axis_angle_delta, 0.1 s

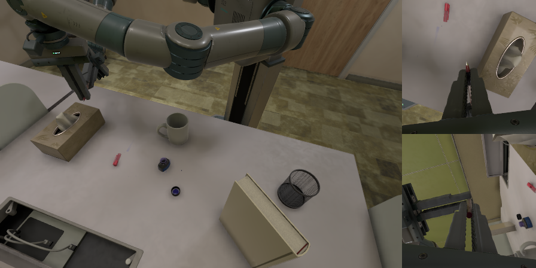R 715 -37 999, 34 94 0, -37 14 -92, 9. L 740 30 1005, -1 -1 -100, 94 -34 -1, 7. Camera 718 626 1406, -39 -51 -76, -83 56 6

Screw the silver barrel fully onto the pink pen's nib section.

right position: 0.0 -0.1 -0.1; rotation: 0.10 0.99 -0.02 0.8; gripper: 0.0
left position: 0.0 0.0 0.1; rotation: -0.34 -0.88 -0.33 0.2; gripper: 0.5
